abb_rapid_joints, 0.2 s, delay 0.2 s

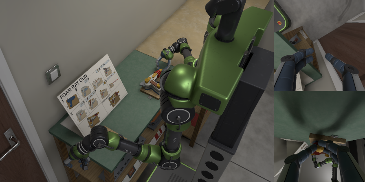R joints 53 22 63 71 -104 138, 445 -430 49, -7 83 -55, -96 -20 -19, 7, tips 0 -14 145, 12 6 144, -12 16 147. L joints 32 -8 131 -14 -71 -156, 420 458 137, 23 11 -97, 55 80 22, 30, tips 0 24 146, 12 -24 146, -12 -23 146. Torso joints 668. Base. Camera -106 829 1281, 34 -59 -73, -85 -53 3
T_ROB_R: MoveAbsJ [52.8,21.9,63.2,70.6,-104.0,138.5], vmax, fine, tool0;
T_ROB_R: g_MoveTo 7.5;
T_ROB_R: Set_thumb [0.0,-13.9,144.6];
T_ROB_R: Set_index [11.5,5.7,144.1];
T_ROB_R: Set_middle [-11.5,15.7,147.1];
T_ROB_L: MoveAbsJ [32.2,-8.2,130.9,-13.9,-70.9,-156.4], vmax, fine, tool0;
T_ROB_L: g_MoveTo 30.4;
T_ROB_L: Set_thumb [0.0,24.2,145.7];
T_ROB_L: Set_index [11.5,-23.6,146.4];
T_ROB_L: Set_middle [-11.5,-22.9,146.5];
Set_torso [668.3];
Set_base [0.0,0.0,0.0];

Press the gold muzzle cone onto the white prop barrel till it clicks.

T_ROB_R: MoveAbsJ [51.1,21.4,64.2,70.5,-104.5,138.3], vmax, fine, tool0;
T_ROB_R: g_MoveTo 0.0;
T_ROB_R: Set_thumb [0.0,-4.9,141.4];
T_ROB_R: Set_index [11.5,4.1,143.4];
T_ROB_R: Set_middle [-11.5,3.4,142.8];
T_ROB_L: MoveAbsJ [32.4,-8.1,130.7,-13.7,-70.9,-156.5], vmax, fine, tool0;
T_ROB_L: g_MoveTo 30.5;
T_ROB_L: Set_index [11.5,-24.5,146.9];
T_ROB_L: Set_middle [-11.5,-22.7,146.1];
Set_base [0.0,-0.1,0.0];
